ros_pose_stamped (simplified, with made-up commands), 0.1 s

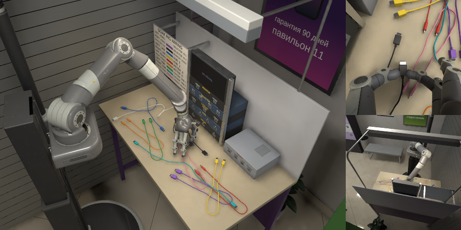R 629 50 38, 11 -36 -93, -86 -50 9, 13, tips 0 -20 157, 30 97 176, 0 16 160, -30 97 175. Camera 146 -994 1338, 25 68 -69, 94 -35 0
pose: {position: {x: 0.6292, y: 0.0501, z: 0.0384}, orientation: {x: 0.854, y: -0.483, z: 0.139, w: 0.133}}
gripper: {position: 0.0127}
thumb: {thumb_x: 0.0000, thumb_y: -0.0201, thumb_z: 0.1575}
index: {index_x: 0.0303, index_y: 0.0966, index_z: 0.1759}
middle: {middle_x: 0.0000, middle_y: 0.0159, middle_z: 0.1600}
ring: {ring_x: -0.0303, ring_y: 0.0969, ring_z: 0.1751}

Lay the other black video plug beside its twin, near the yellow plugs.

pose: {position: {x: 0.6354, y: 0.0158, z: 0.0217}, orientation: {x: 0.831, y: -0.520, z: 0.133, w: 0.143}}
gripper: {position: 0.0000}
thumb: {thumb_x: 0.0000, thumb_y: -0.0164, thumb_z: 0.1557}
index: {index_x: 0.0303, index_y: 0.0957, index_z: 0.1755}
middle: {middle_x: 0.0000, middle_y: 0.0104, middle_z: 0.1574}
ring: {ring_x: -0.0303, ring_y: 0.0953, ring_z: 0.1761}
